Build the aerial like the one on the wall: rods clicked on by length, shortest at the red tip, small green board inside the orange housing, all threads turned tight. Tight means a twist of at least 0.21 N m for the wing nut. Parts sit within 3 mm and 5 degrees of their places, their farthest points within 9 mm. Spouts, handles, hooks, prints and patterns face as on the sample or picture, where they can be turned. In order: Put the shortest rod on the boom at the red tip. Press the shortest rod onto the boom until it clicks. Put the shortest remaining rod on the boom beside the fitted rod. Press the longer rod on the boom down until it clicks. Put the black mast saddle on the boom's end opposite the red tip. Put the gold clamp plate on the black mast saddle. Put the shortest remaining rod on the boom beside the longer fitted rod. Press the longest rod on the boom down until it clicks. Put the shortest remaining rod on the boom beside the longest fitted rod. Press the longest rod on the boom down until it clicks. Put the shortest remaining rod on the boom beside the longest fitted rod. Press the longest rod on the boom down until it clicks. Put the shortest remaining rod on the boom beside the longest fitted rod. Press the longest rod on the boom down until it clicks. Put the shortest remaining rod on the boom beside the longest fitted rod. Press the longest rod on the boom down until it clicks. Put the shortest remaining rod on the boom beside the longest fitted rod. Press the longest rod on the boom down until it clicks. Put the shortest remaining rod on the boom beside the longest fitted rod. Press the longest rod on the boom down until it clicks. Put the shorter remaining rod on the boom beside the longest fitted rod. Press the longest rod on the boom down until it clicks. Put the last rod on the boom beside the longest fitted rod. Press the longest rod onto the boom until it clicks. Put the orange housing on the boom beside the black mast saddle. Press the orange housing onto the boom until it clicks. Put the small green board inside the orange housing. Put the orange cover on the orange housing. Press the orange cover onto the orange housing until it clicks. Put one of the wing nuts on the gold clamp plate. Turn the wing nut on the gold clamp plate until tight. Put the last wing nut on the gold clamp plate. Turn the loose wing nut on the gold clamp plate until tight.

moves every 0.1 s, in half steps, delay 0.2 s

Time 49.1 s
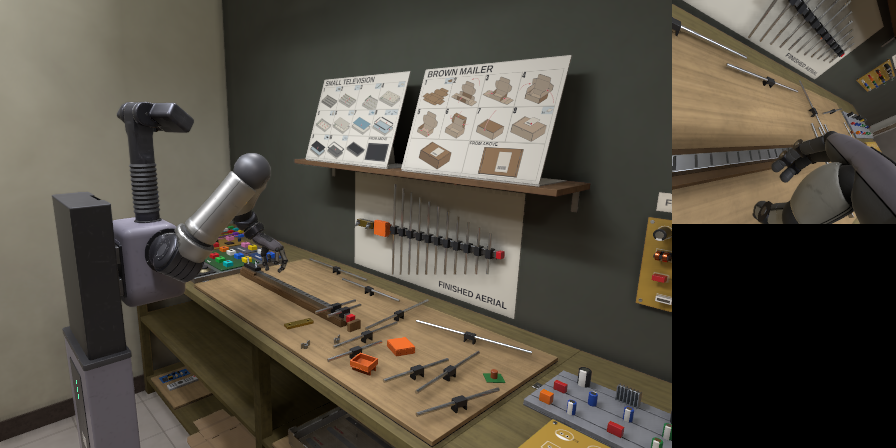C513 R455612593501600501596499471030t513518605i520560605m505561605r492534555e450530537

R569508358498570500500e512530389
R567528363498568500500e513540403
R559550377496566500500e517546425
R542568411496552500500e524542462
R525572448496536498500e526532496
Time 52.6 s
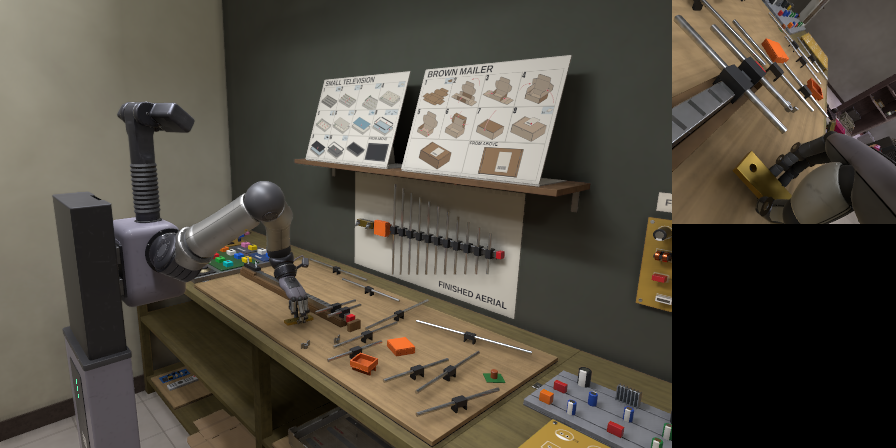C513 R476631551501600499552499415019t512522604i520553605m505554605r492534551e461544512

R444406607500436500500m499493497r500501498e466448543
R434436627498434500500e475454574
R429460638500432500500e479462595
R425478644500432500500t502515496i499492498r500501498e482472605
R424488648502432500500e482482607
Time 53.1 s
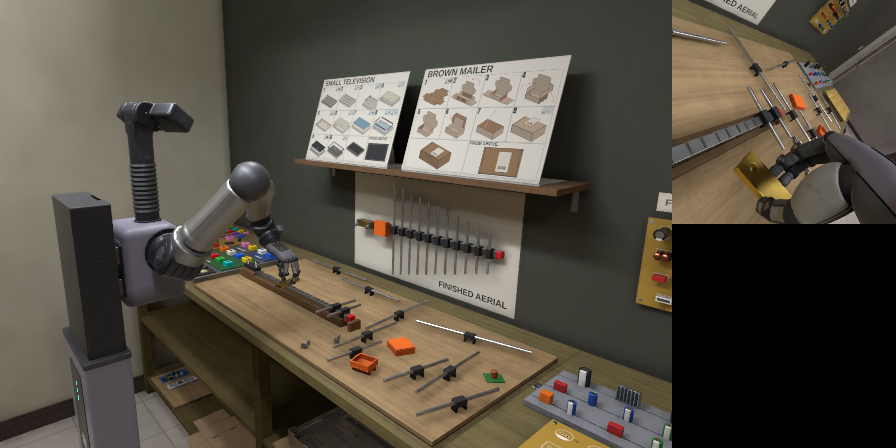C513 R466611571502600499583498444019t512522604i520553605m505554605r492535549e453533516

R424496648502432502500e480492609
R424500648502432502500e478500604
R424500648502432502500e479506600
R422500648502432500500e477514598
R424500648502432500500e477520594
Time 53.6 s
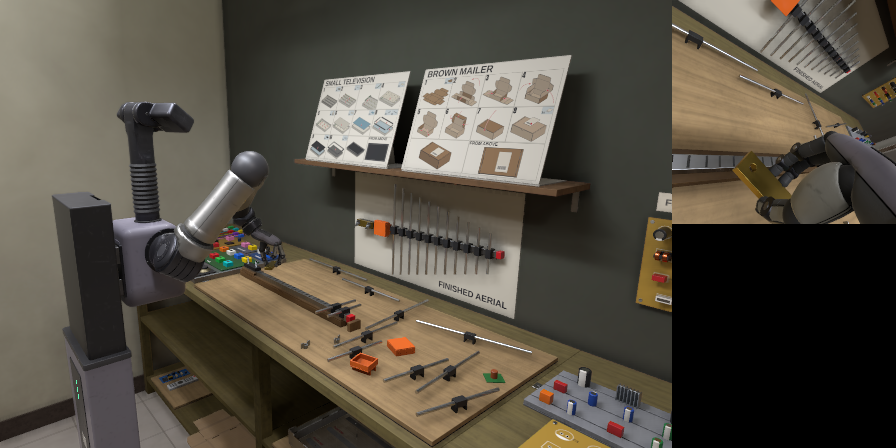C513 R450609602502600499600498491019t513522604i520553606m505554605r492536547e448529539

R424500648502432500500e476526590
R426504646502432502500e476532586
R427510644502432502500e476538584
R439524623502440500500e483544577
R456544588502454500500
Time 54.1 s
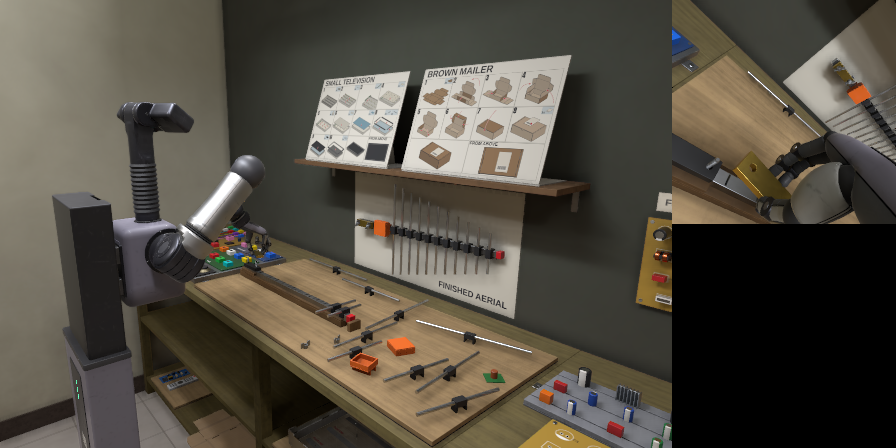C513 R434609633501600500591499541019t513522604i520553606m505554605r492536547e443533559

R477548550502472500500
R492534521502486500500
hold
hold
hold
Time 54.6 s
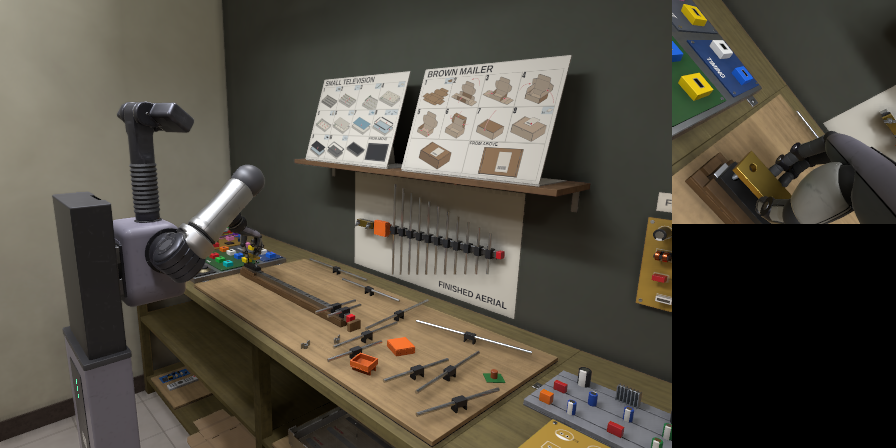C513 R426616648501600500577499564019t513522604i520553606m505554605r492536547e440541572

R502504500506500503500
R502512498512498505500
R502522498
R502528498
R500530500
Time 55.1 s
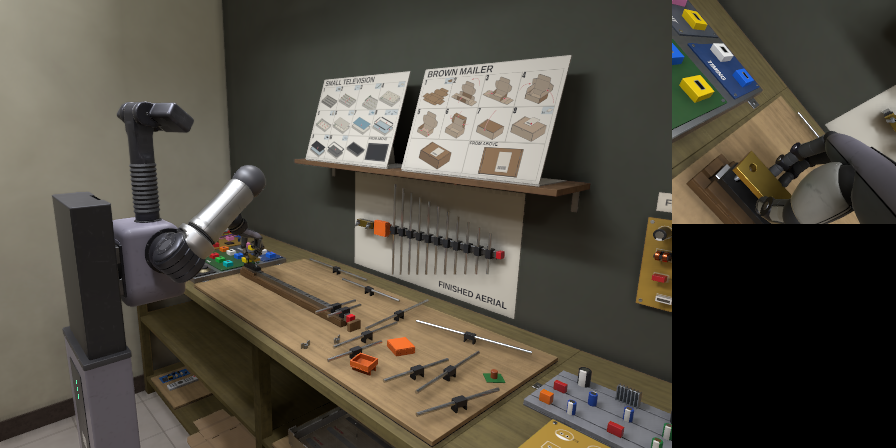C513 R426618648499600505576497564019t513522604i520553606m505554605r492536547e441541571

R498526500
R498518500
hold
hold
hold
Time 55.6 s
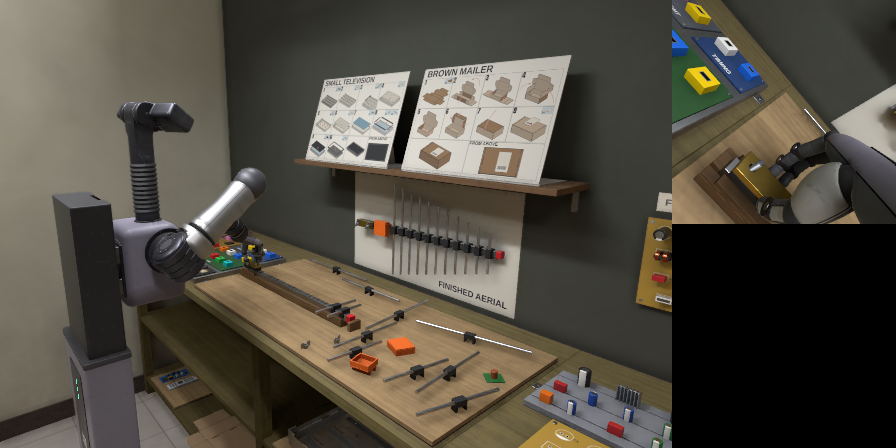C513 R427623648499600506576497565019t513522604i520553606m505554605r492536547e442543572

Rt500508498i499496498m500497499
R500498500t500499500i500499500m500499500
Rt500498500i500502500m500501500
R500492500t500498500i500503500m500503500
R498466500t500497500i500504500m500504500
R498442500t500497500i500506500m500505500r500499502e502480478
R498446500t500499500r500499504e504482480
R498468498i500502500r500499504
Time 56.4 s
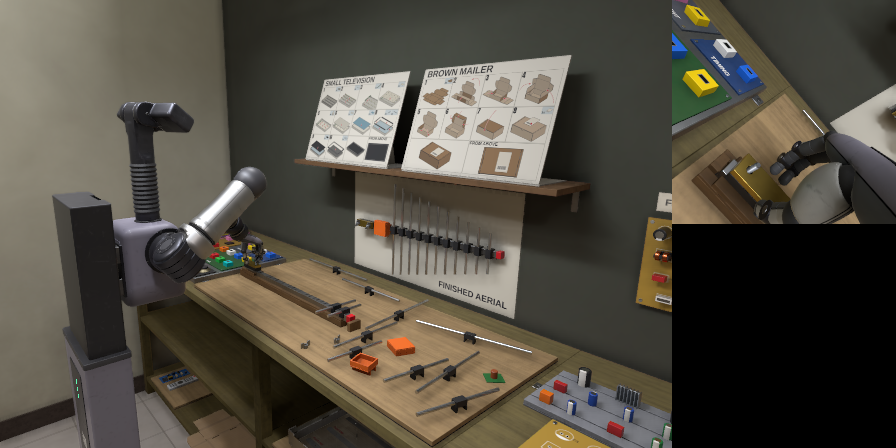C513 R427621648499600506576497565026t512518605i520557606m505557605r492535547e442542572

R500490500r500499505
Rr500499505
hold
R500498496500498500500t500505500i500495500m500496500r500500502
R510486477500488500500t500504500i500498500m500499500
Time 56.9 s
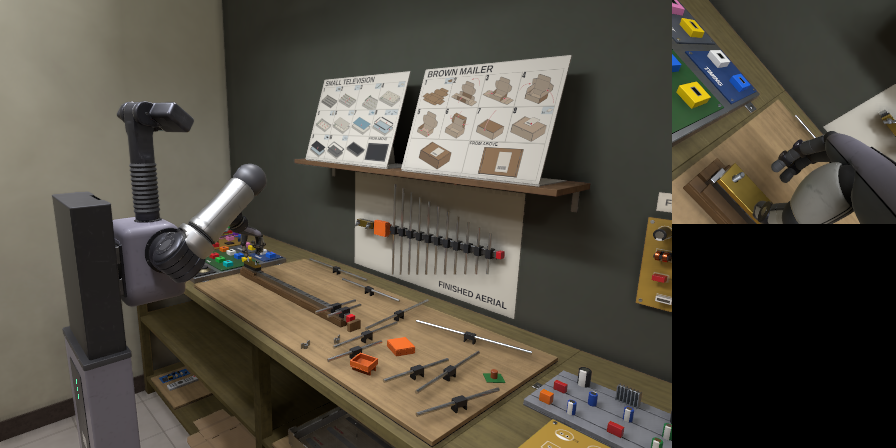C513 R427615648499600506576497565030t513518605i520561606m505560605r492533554e442540569

R522474452500474498500t501509498i499495499m500497499r500501499
R542474417500460498500t500501500i500498500m501500500r500500501e564482391
R554486388500448498500t500505499i500496499m500497500r500500499e581496357
R562496369498440498500t499499501i501500500m500498501r500500501e586512331
R565500363498438498500t500503500i500498500m500499500r500501500e575530316
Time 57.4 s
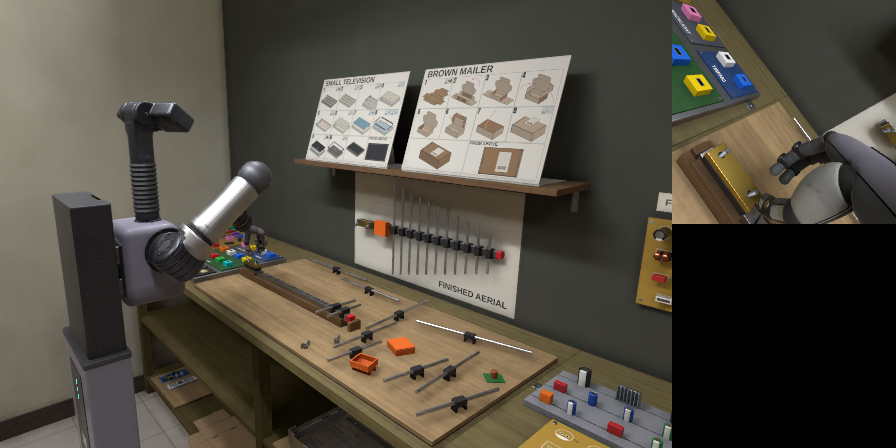C513 R431612639499600506565496576020t513524604i520556605m505557605r492534555e447537560

R563498363498438498500t500498500i500501500r500500501e558548306
R563500365500438498500t500498500i500501500
R564498367500438498500
R564498367500438498500
R564498367500438498500
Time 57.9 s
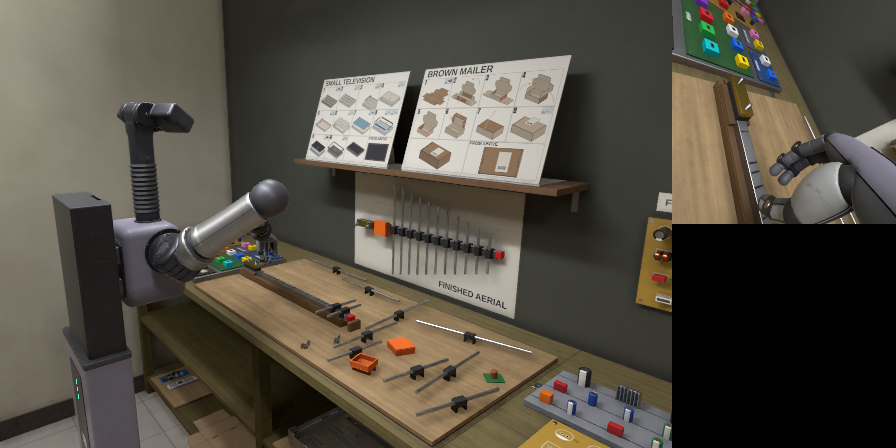C513 R446612610498600505524496597019t513524604i520555605m505556605r492534556e462544521

R562500367498436498500
R564500367498436500500
R564502367500436500500
R562516369500436500500
R557532379500440498500
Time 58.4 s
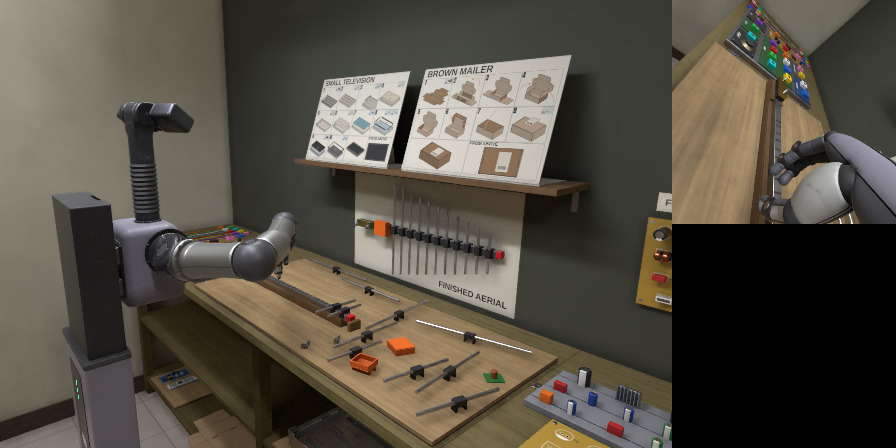C513 R460612581498600504478495597020t513523604i520556605m505556605r492534556e459571486

R542550409498450498500
R527556444498466500500
R512544475496480500500
hold
hold
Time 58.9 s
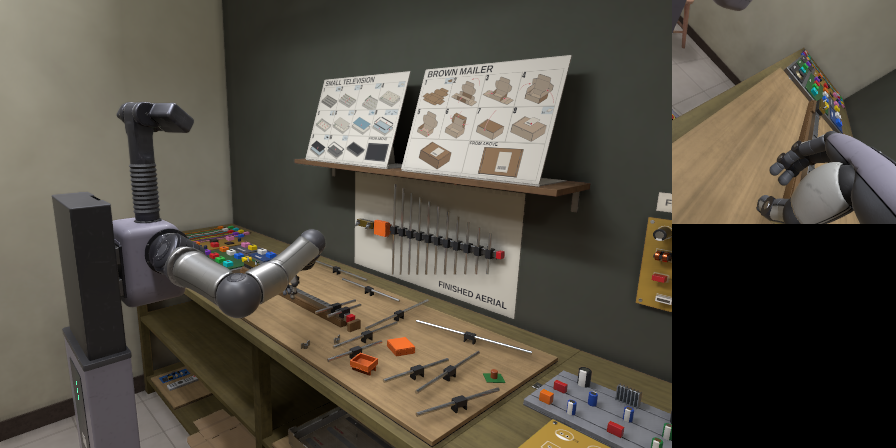C513 R469620560496600505444494583020t513523604i520556605m505556605r492534556e452587477

hold
hold
B500497500
B500489500
B500476500
B499463500
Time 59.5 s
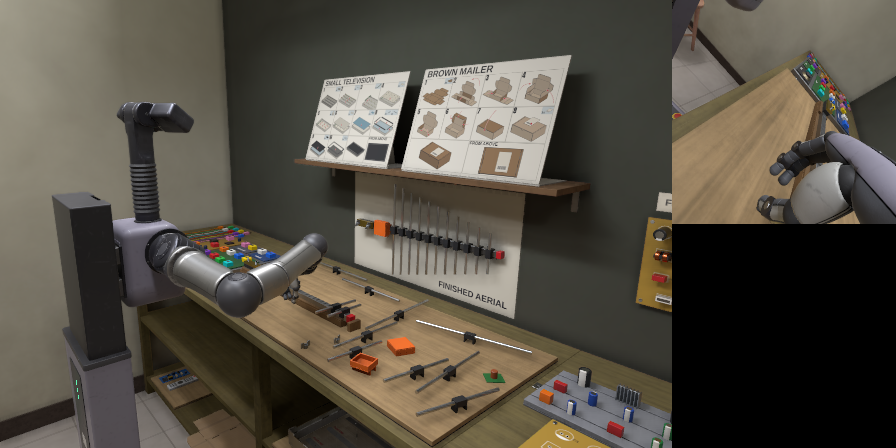C513 R470622560497600504442495581020t513523604i520556605m505556605r492534556e452587476

B499452500
B499444500
B500438500
B500434500
B500433500
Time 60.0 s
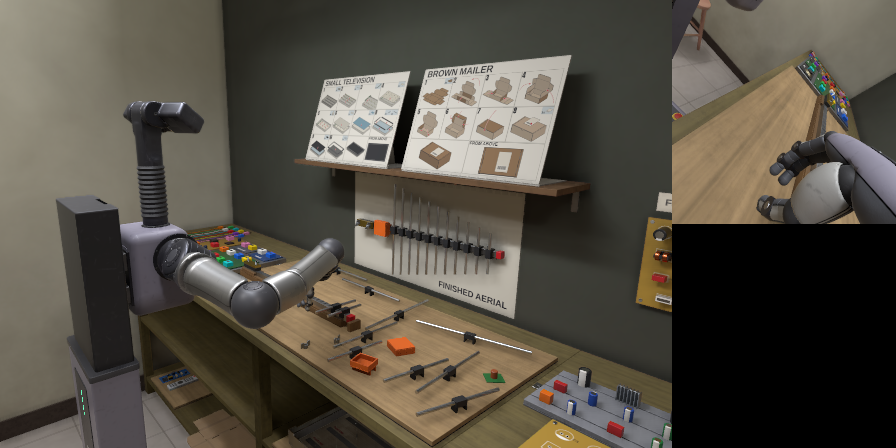C513 R482622544497600503442495581020t513523604i520556605m505556605r492534556e464587461

B499435500
B499439501
B499445501
B500454500
B500465499
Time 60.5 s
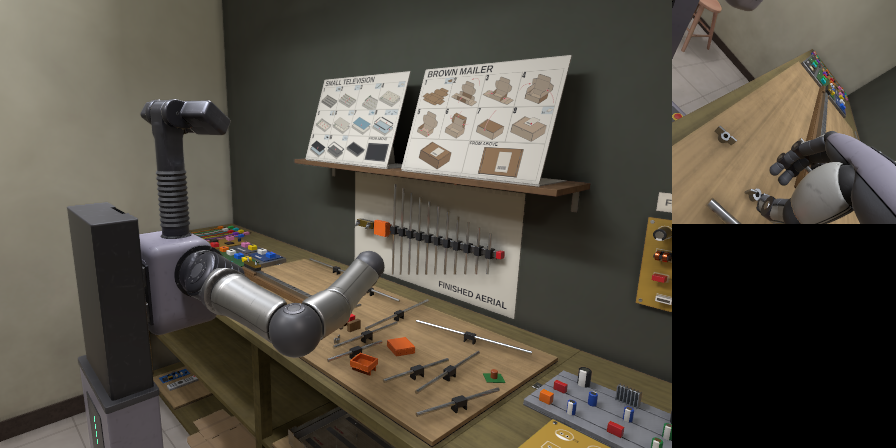C513 R504622517497600504442495581020t513523604i520556605m505556605r492534556e486587435

B500478500
B500490500
hold
hold
hold
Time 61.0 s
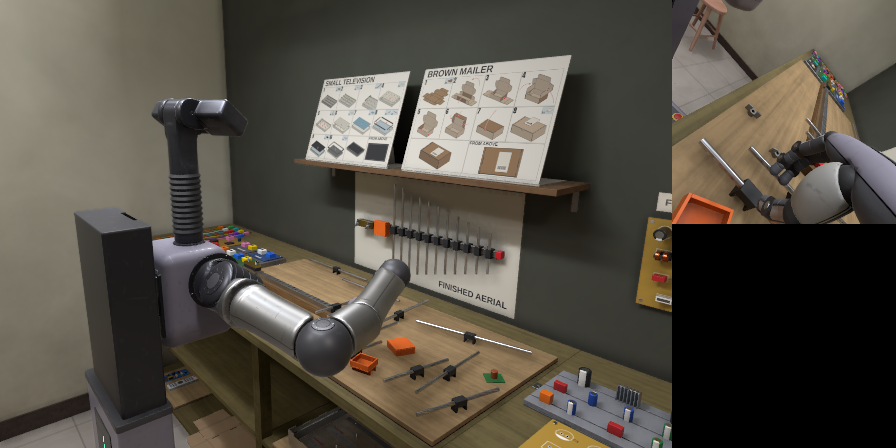C513 R514622505497600504442495581020t513523604i520556605m505556605r492534556e497587422

R502500498
hold
hold
hold
R496516504
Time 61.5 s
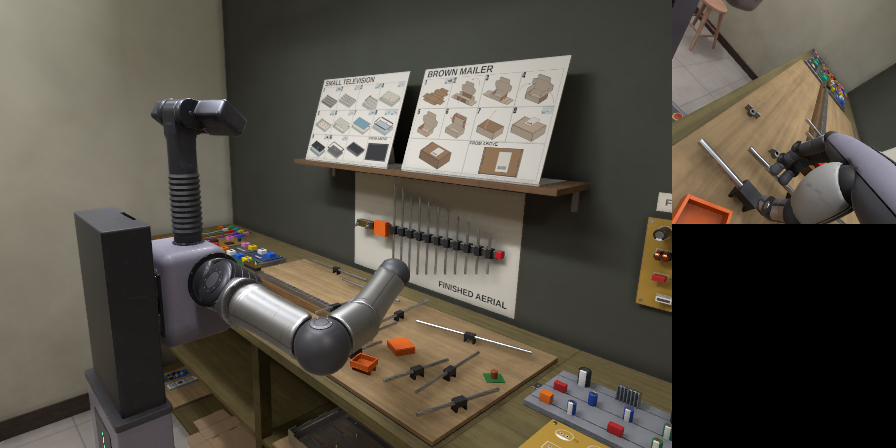C513 R514622505497600504442495581020t513523604i520556605m505556605r492534556e496587422

R496534504
R495544506
R498542504502498498500
R498536504
R498528502
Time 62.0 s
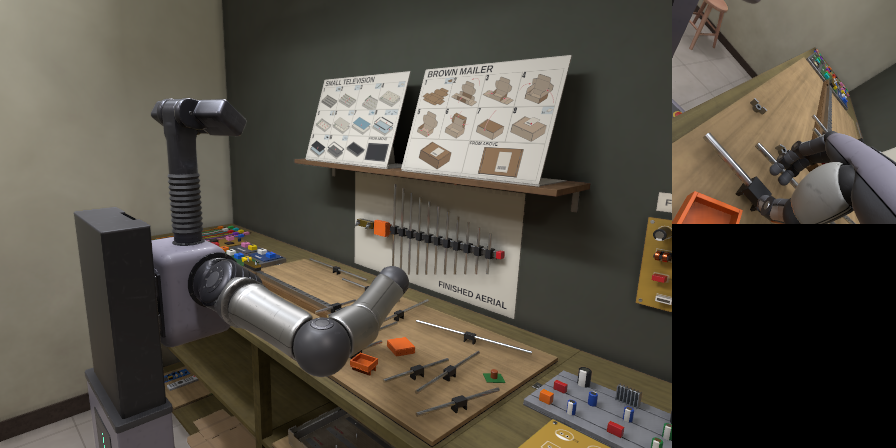C513 R514627505497600504442495581020t513523604i520556605m505556605r492534556e496587422

R498518500500500500500
hold
hold
hold
hold
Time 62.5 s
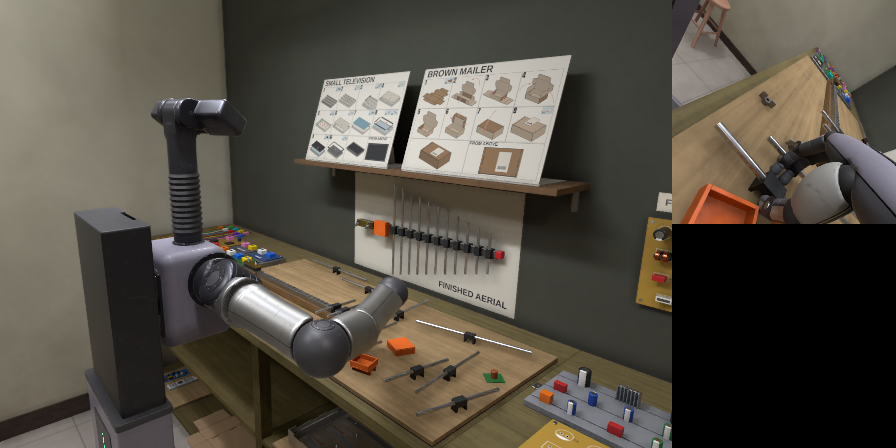C513 R514632505497600504442495581020t513523604i520556605m505556605r492534556e496588422

hold
R498498504
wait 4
Rt500504500i500496500m500496500
hold
Rt500504500i500496500m500496500
Rt500504500i500496500m500496500
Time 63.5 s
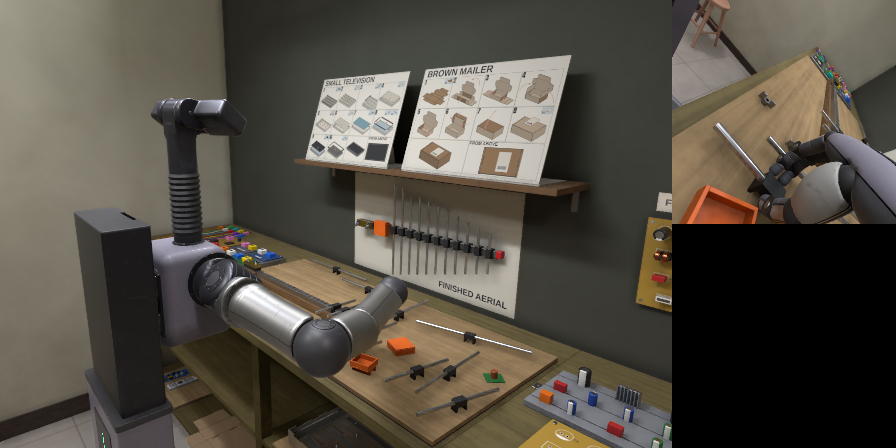C513 R513632506497600504442495581017t513525604i520554605m505554605r492534556e496588422

Rt500499500i499500500m500500501
Rt501506498i499498499m500498499r500500499
R500500502t501513496i499495498m499495497r500500497
Rt502517494i499492497m499493496
R498482504
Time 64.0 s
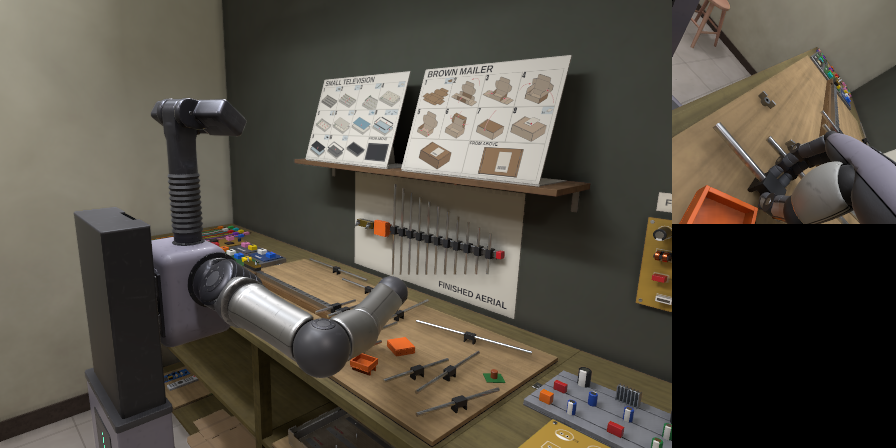C513 R513632506497600504442495581013t513526604i520552605m505552605r492534555e496588422

R497450506r500500498
R492416523t501515495r500500498
R484392549500496500500r500500498
R474394582i499492498r500500498
R466414611500494500500
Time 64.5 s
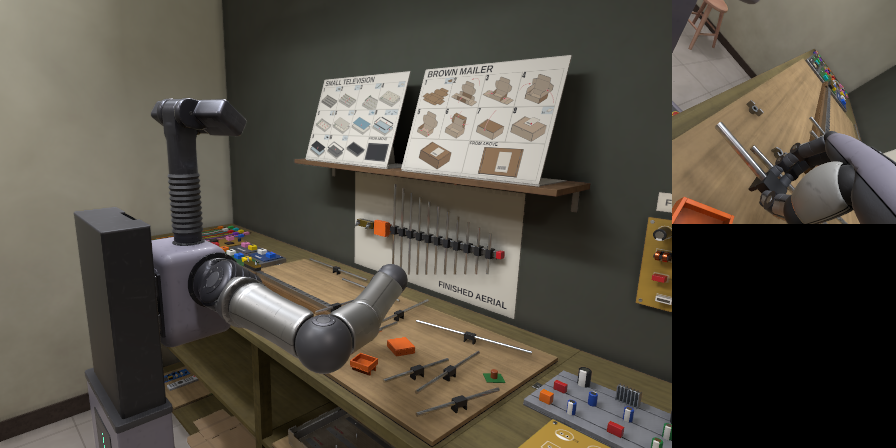C513 R513623508497600504442495581011t513528604i520551605m505551604r492534551e497586423

R458444633r500500498
R455470644502496498500
R452488648502496498500
R452496650502496500500r500501499
R453510646502496500500e525458645
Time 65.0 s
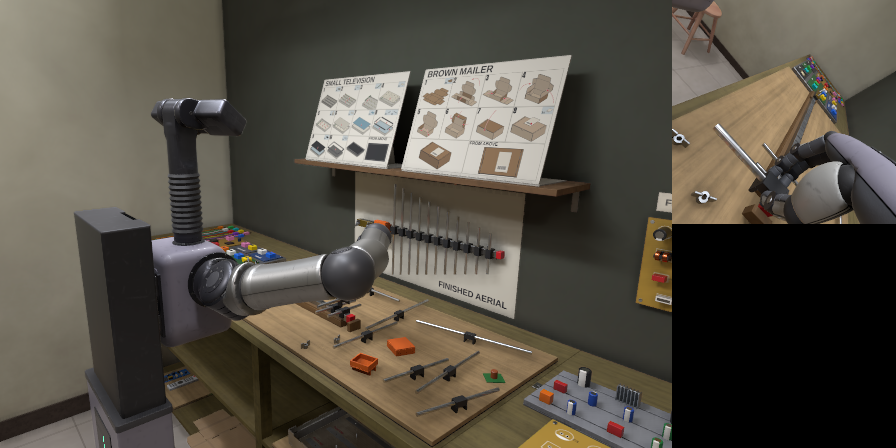C513 R505608533498600504439495579011t512528604i520551605m505551604r492534549e507562440

R455530641502496500500
R463552615502496500500r500501499
R475566576
R486560539502498498500
R495538514
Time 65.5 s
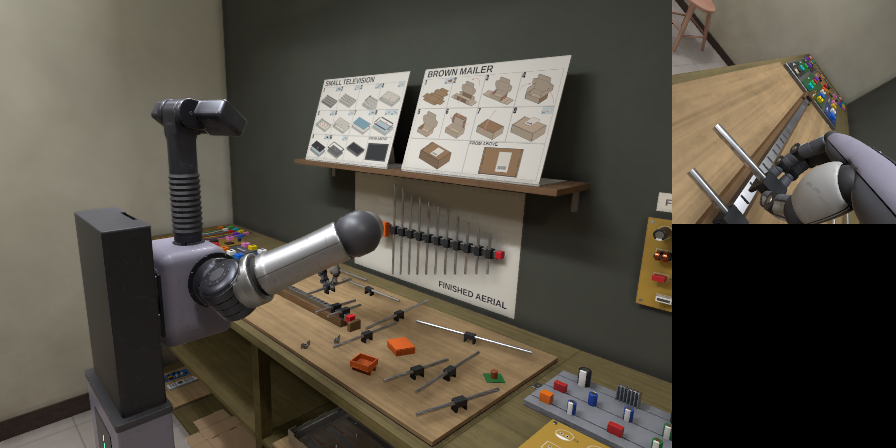C513 R496614562497600504436495577011t512528604i520551605m505551604r492535548e512553470

hold
R498504500502500500500
R498500500
hold
R500500500498500502500
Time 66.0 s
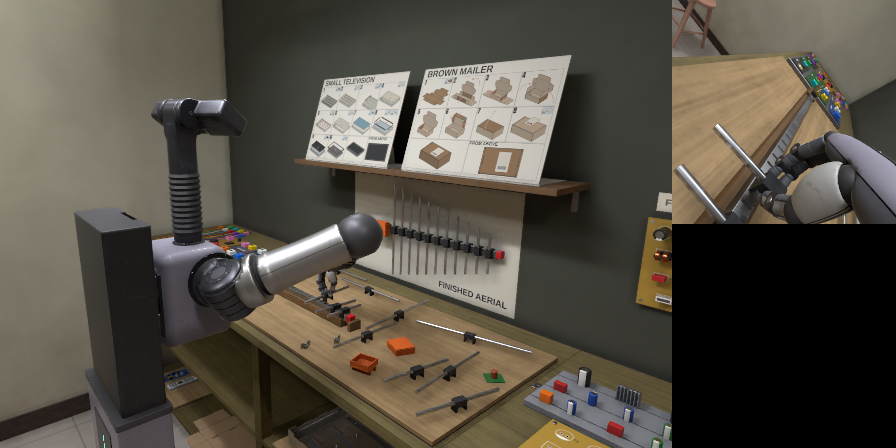C513 R495620565498600505435495576011t512528604i520551605m505551604r492536547e513555477

R500506500496502504500
R500514500495502506500
R500522500
R498524500
R498526500
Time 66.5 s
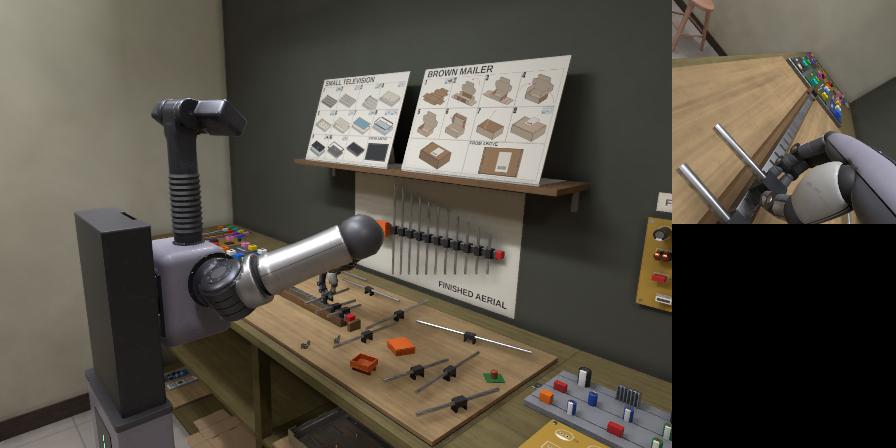C513 R496622565495600503436495577011t512528604i520551605m505551604r492536547e514556477

R498520500
hold
hold
hold
Rt500507498i499496499m500497499
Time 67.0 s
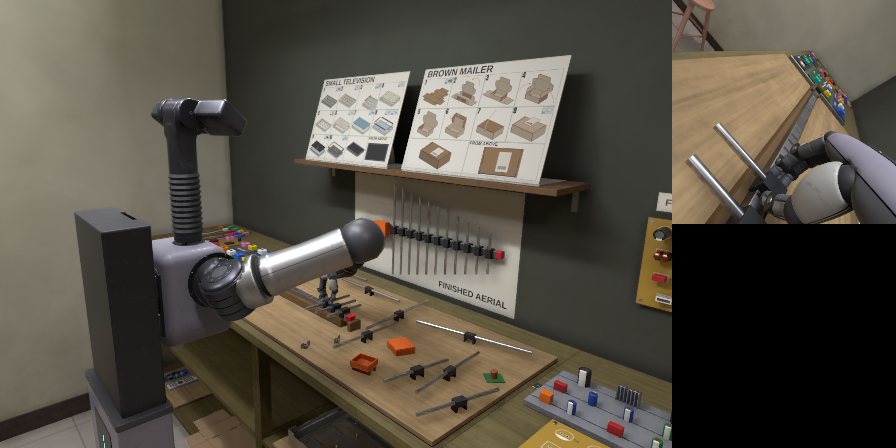C513 R496626565495600503436494577011t512528604i520551605m505551604r492536547e514558478

R498498502t501500500i500499500m500499500
Rt500498500i500502500m500501500
R498496500t500498500i500503500m500503500
R498484500502500500500
R498474500504500502500t500499500
R498470502508500503500t500499500i500501500r500499503
R496478504510500503500r500498505
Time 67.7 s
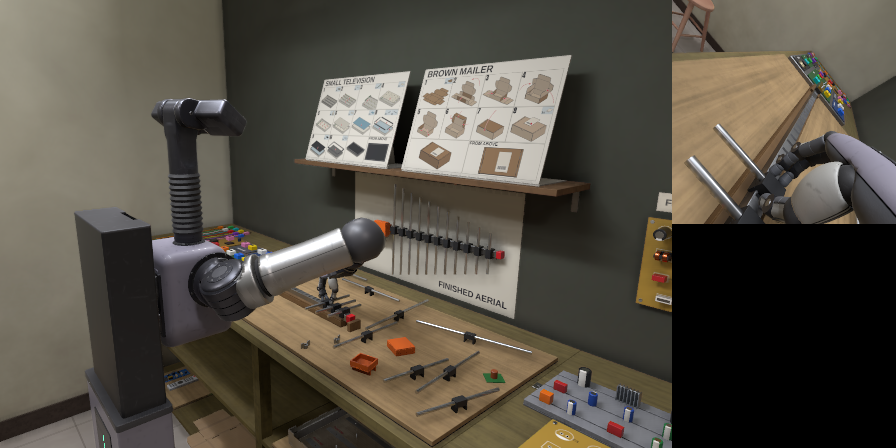C513 R496624565495600503436494577017t512525604i520554606m505555605r492536547e514558478

R491488515508500503500t500499500r500498505
R484496525506500503500r500499505
R486504525
R491512515
R495518506
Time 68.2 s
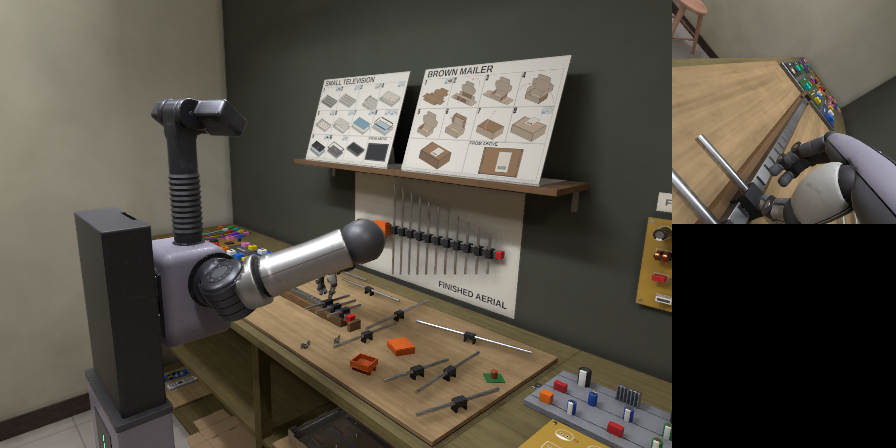C513 R494621567492599509436488576018t512524604i520555606m505555605r492533554e514558477

R498522500
R498526498t500499501m500501501
R500534498
R500534500t501496502
Rt501494502
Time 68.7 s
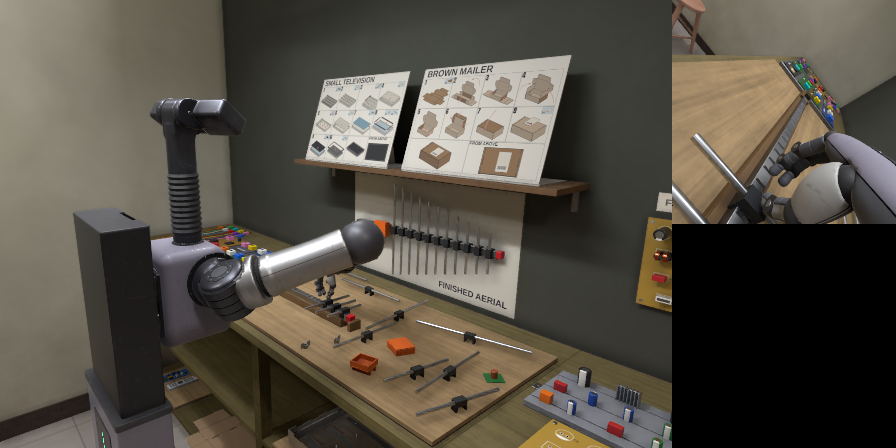C513 R494623568493599510437488576016t512527603i520555606m505556605r492533555e515559478

Rt501493502
Rt501491503
Rt501490503
R498526502t501490503
R498496500t501489503
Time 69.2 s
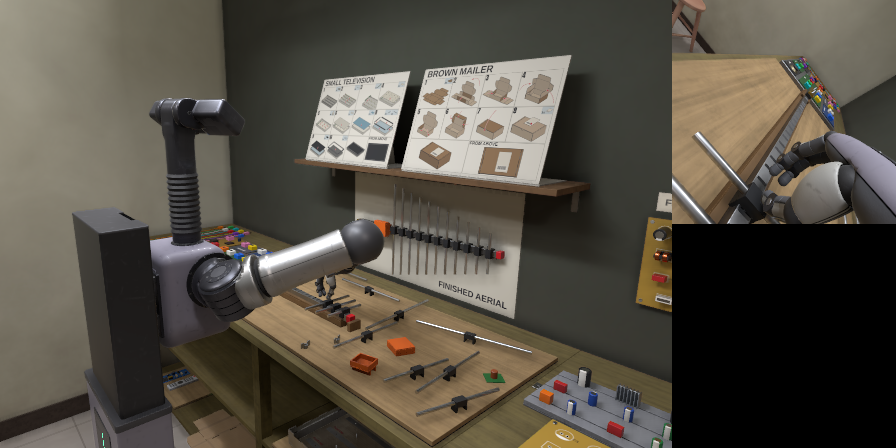C513 R494623568493599510437488576015t513528603i520555606m505556606r492533555e515559479

R505464490t501488503
R528446454500502502500t501488502
R552440412500506500500t500497500
R571460378498508498500t499504499r500500501e494514373
R581480365498508498500t499506499e488530366
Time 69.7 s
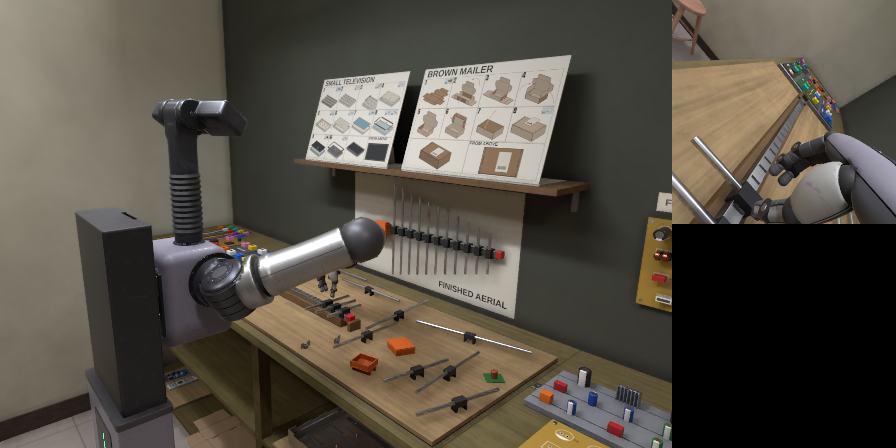C513 R497617564492599509437488577026t513517606i520555606m505556606r492533555e514557475

R585496363496508498500e480542368
R585500361496506498500t500503499
R585500361496506498500
R585498361496506498500
R585500361496508498500
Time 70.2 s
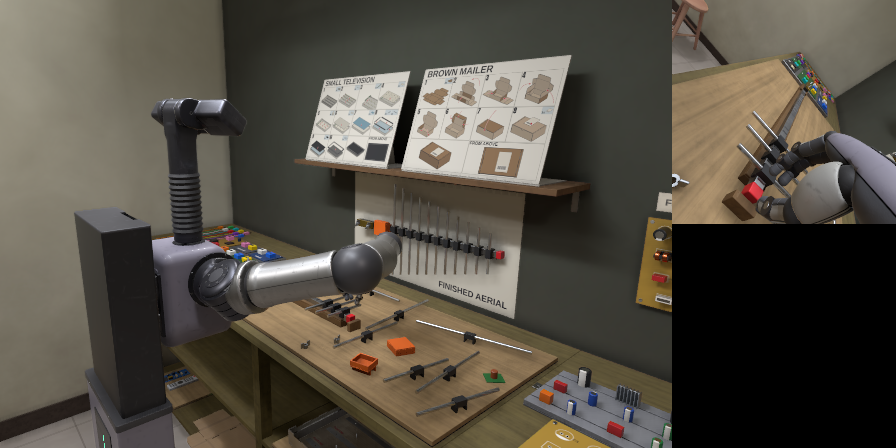C513 R515614535494600508442490581020t513523605i520555606m505556606r492533556e511563448

R585500361496508498500
R587500361494508497500
R587502363494508497500
R584518367
R576536376496506500500
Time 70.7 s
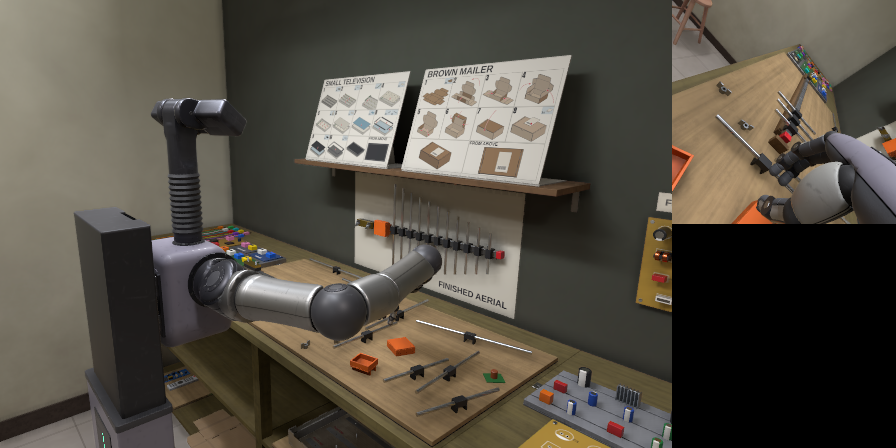C513 R533614505496600507446492584020t513523604i520555606m505556606r492533556e503575429

R557556407496506500500
R533564443
R514550475496502498500
R505526492
hold
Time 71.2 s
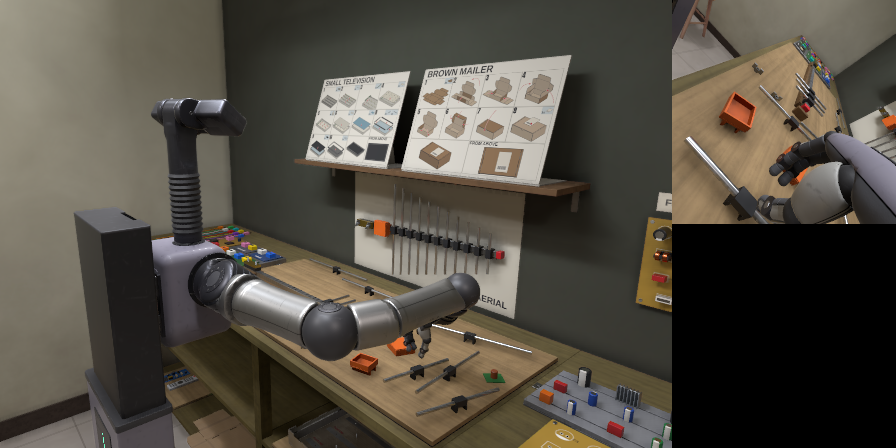C513 R546623484497600505450494586020t513523604i520555606m505556606r492533556e499582425

hold
hold
R498514502
R498530504
R498538504
R500534502
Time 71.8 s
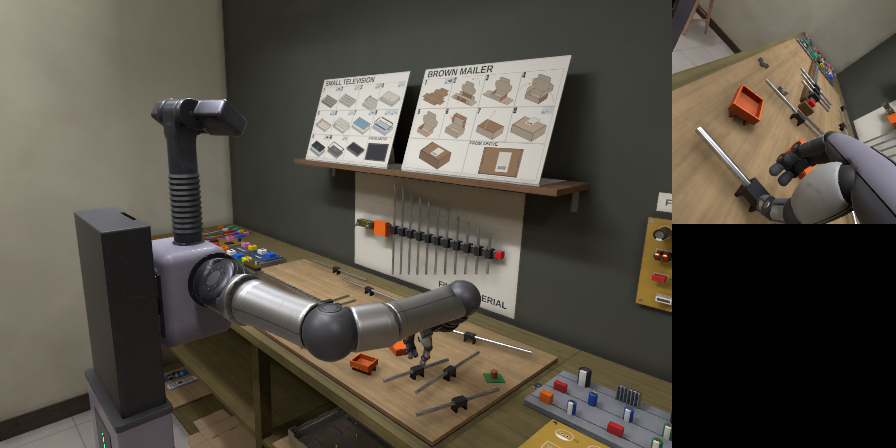C513 R547627484497600504450495586020t513523604i520555606m505556606r492533556e499582425

R500520502
hold
hold
hold
Rt500503500i500495500m500495500
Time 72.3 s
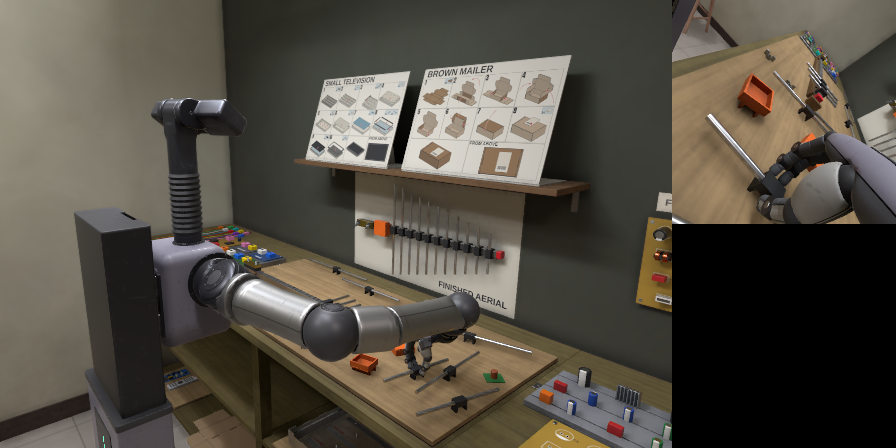C513 R547632484497600504450495586020t513523604i520555606m505556606r492533556e500582425

Rt500504500i500494500m500494500
Rt500504500i500494499m500494499
Rt500499500i500497499m500494499
Rt500505499i499497499m500498499r500500499
Rt501512497i499495499m500496498r500500498
R498500500t502519494i499493498m500494497r500500497
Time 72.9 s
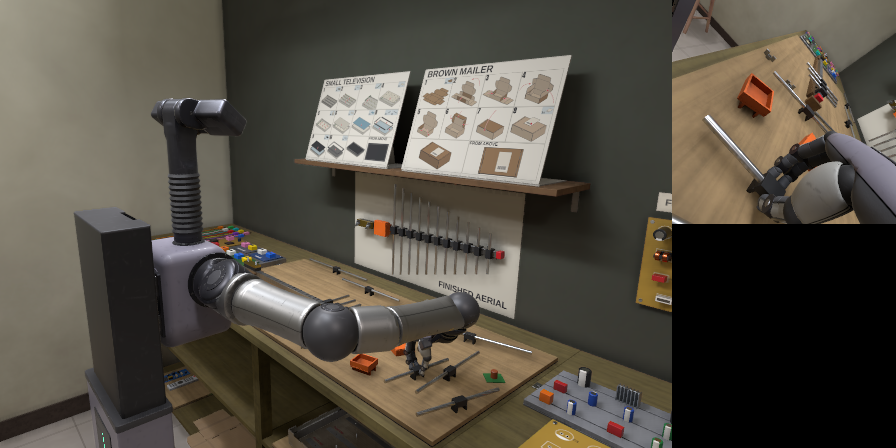C513 R547632484497600504450495586013t513524605i520550605m505550606r492533556e500582425

Ri499492497
R498492502t502518494i498490497m500491496r500500498
R496462504r500500498
R493426511500498500500r500500498
R479394532500496500500r500500498
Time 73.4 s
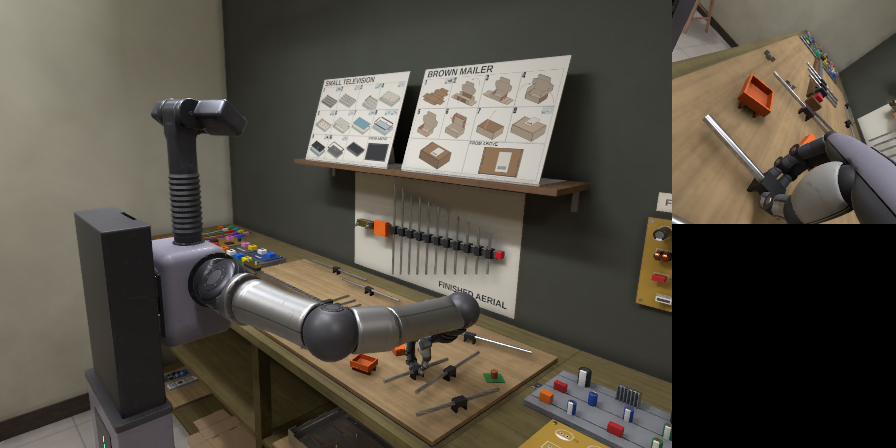C513 R547632484497600504450495586011t513526604i520550606m506550605r492533552e500582425

R463380559500494498500
R442392587500494498500r500500498
R428414610500494500500
R416442623500494500500
R414462633500494500500r500501499
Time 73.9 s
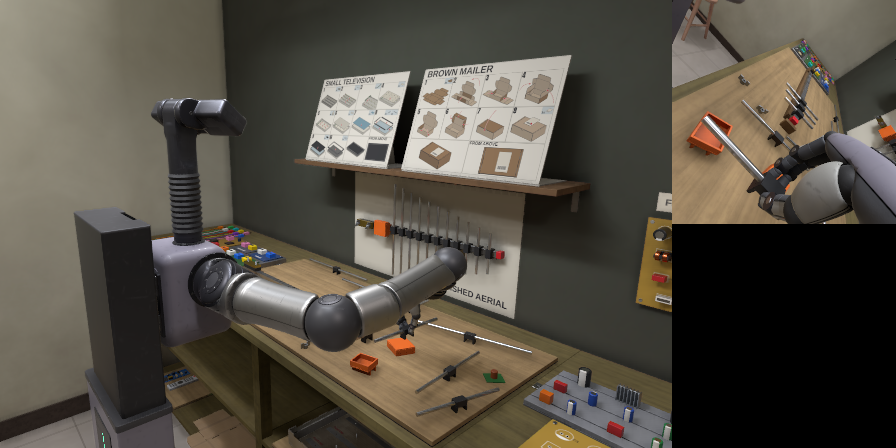C513 R540610495498600504447495585011t513526604i520549606m506550605r492533549e501579426

R409480636502494500500e528450551
R409490638502494500500
R409498638502494500500
R409500638502494500500m499492497r500501499
R409500638502494500500
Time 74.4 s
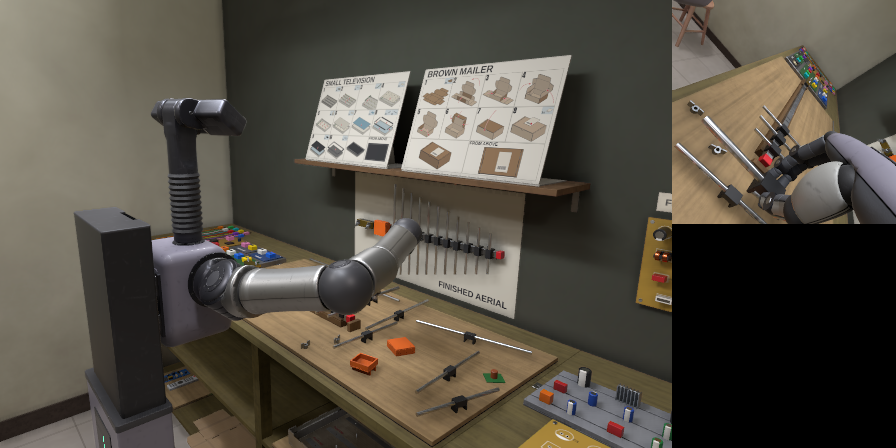C513 R521603523498600504443496582011t513526604i520549606m506550605r492534548e506567436

R409502638502494500500
R409506638502494500500
R411514638504494500500
R416540629504494500500
R427564614504494500500
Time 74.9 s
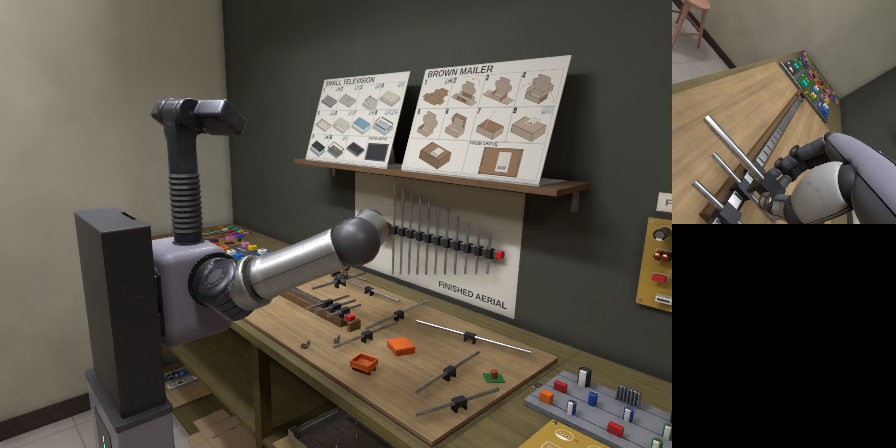C513 R502604553498600504439496579011t513526604i520550606m505550606r492535547e511553458

R449582580502494500500
R470580547e510534561
R488556519e509528529
R495528506
hold
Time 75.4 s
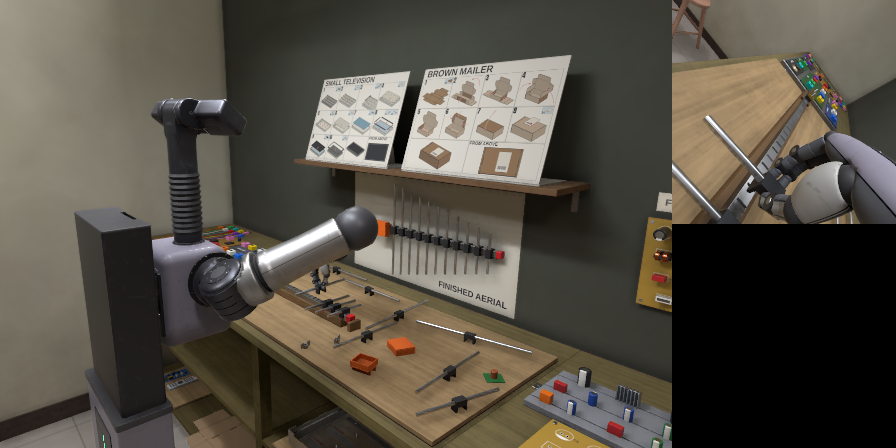C513 R490618572498600504436495577011t513526604i520550606m505550606r492535547e512553482

hold
hold
R498502504
R497508506498502500500
R497518506
R498524504
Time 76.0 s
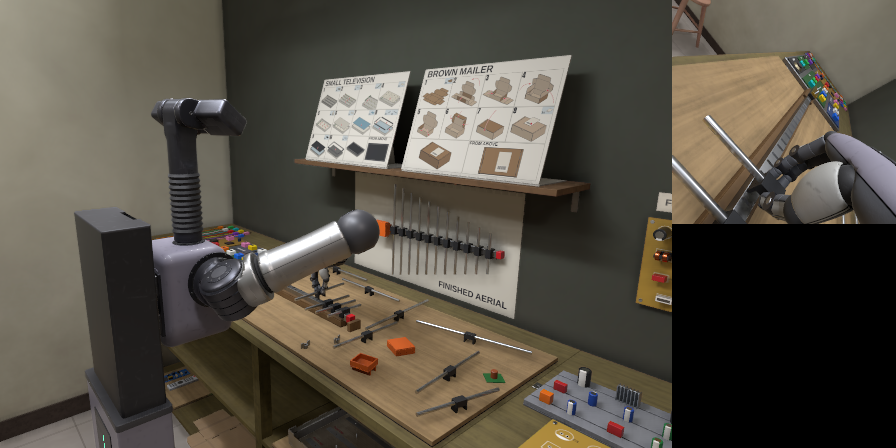C513 R490620572498600505436495577011t513526604i520550606m505550606r492535547e512555483

R498526500
R498524500
R496518498
R496514500
hold
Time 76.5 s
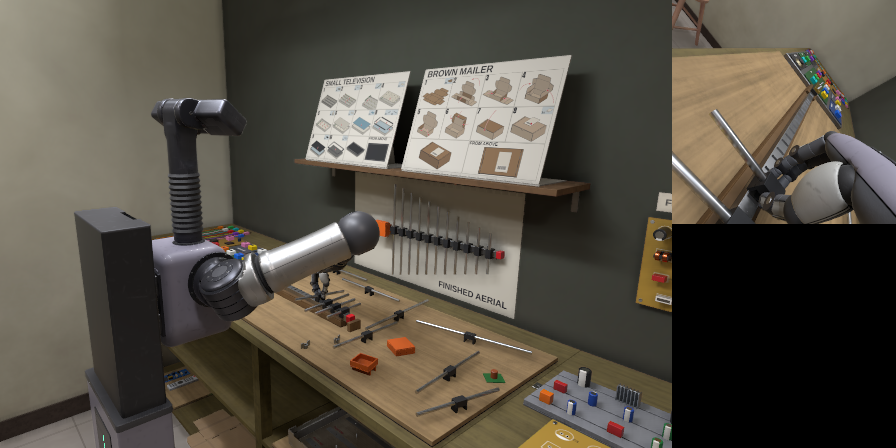C513 R490624573498600505437495577011t513526604i520549606m505550606r492535547e513556485

hold
Rt501509497i500496498m500496498
R498500500t500501500i500500501m500499500
R498498500t500499500i500502500m500502500
R498494500t500498500i499503500m500503500
R500484500502500502500t500497500i499504500m500504500
R500474502504500504500t500496500i500504500
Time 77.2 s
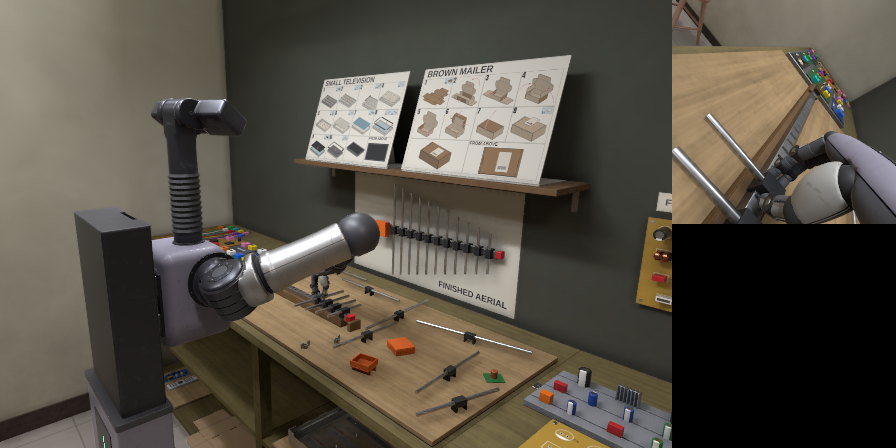C513 R490626572498600504437495577013t513525605i520551607m506551606r492535547e513557485

R498472502505500507500t500498500i500504500m500503500r500499502
R496478504507500507500t500501500i500502499r500499504
R491488513r500498505
R486496521506500505500r500499505
R486504521i501500500r500500504
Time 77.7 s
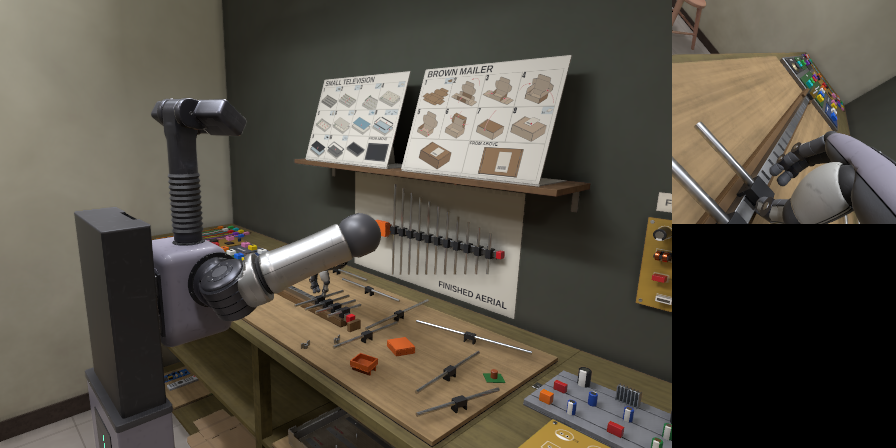C513 R490622573495600507437491577021t513522605i519556606m506556606r492534549e513557483

R491512513m500500499
R495518506
R498522500r500500501
R500528498
R500534500
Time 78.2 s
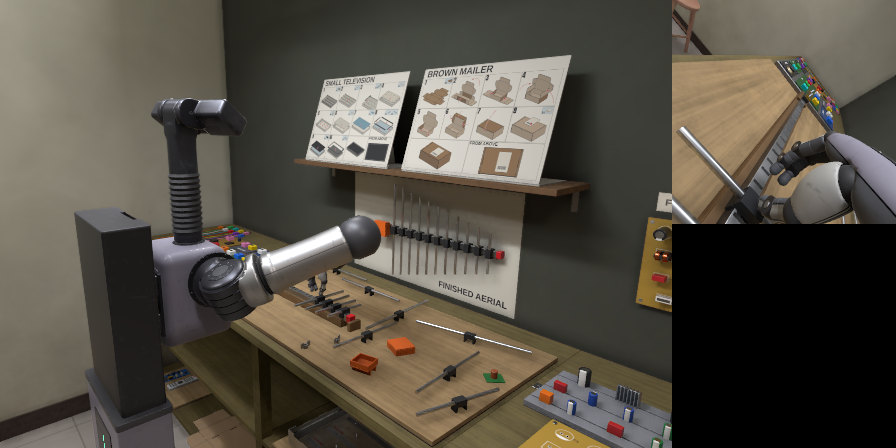C513 R488622576493599510437488577020t513523605i520556605m506556605r492534555e514559486

R500534500
R498534502t500497501
hold
Rt500495502
Rt500495502
